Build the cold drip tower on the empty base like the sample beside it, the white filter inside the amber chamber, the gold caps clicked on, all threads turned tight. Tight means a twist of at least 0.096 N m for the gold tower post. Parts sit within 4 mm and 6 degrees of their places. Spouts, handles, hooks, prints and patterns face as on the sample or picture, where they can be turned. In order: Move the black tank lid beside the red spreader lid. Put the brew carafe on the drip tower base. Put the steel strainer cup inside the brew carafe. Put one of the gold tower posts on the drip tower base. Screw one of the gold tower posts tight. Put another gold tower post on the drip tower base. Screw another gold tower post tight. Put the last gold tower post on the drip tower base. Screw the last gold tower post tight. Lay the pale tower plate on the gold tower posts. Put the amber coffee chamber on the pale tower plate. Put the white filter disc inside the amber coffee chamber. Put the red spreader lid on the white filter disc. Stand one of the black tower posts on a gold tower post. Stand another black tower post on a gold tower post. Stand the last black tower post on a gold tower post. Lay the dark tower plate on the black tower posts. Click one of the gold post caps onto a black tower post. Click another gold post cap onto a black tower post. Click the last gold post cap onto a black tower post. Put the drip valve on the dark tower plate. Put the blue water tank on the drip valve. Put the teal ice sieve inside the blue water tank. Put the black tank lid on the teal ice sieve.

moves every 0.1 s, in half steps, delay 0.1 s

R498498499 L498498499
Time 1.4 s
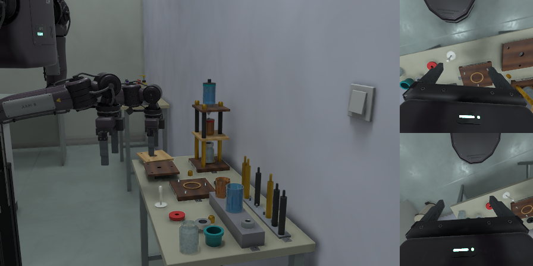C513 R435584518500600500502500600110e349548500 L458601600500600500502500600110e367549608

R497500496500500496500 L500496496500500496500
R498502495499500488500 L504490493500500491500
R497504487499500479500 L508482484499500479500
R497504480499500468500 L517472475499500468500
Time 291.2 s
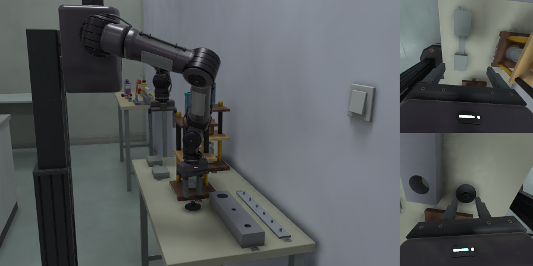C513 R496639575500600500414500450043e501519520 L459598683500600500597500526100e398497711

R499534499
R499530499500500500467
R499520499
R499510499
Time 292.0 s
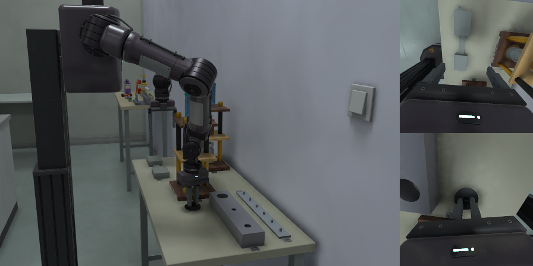C513 R496646575500600500413500450015e499524521 L459598683500600500597500526100e398497711

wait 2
R499494499
R499488499
R500476497
R500462497
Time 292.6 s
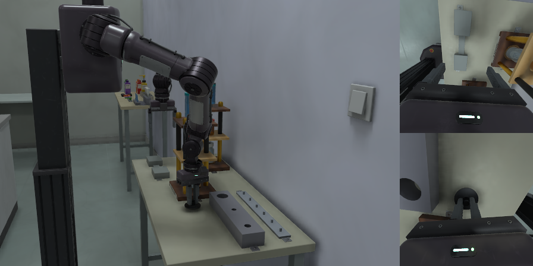C513 R496642575500600500413500450015e499522520 L459598683500600500597500526100e398497711

R499438499
R499418499
R500400500e514440480
R497388500e512434481
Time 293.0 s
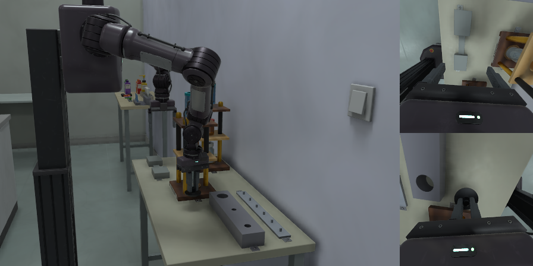C513 R496627575500600500413500450015e502513515 L459598683500600500597500526100e398497711

R497380500e508434477
R499378501e504438479
R500378503e501438484
R499380504e500434489 Le507498501
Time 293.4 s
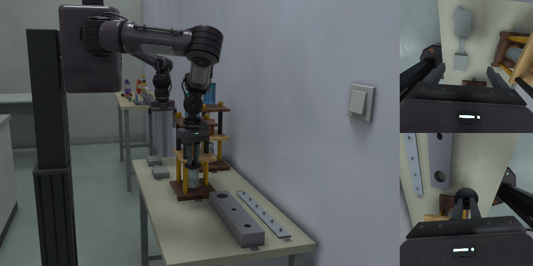C513 R496600576500600500413500450015e503498510 L459598683500600500597500526100e398497711

R497380506e497416497
R497378509e490392507
R497378511e482390510
R498380514e473396511
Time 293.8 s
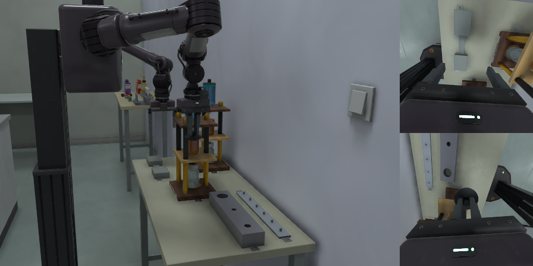C513 R496573578500600500413500450015e500477510 L459598683500600500597500526100e398497711

R498382523e467398518
R498388534e468414528
R499400554e469424545
R498414569e475440564
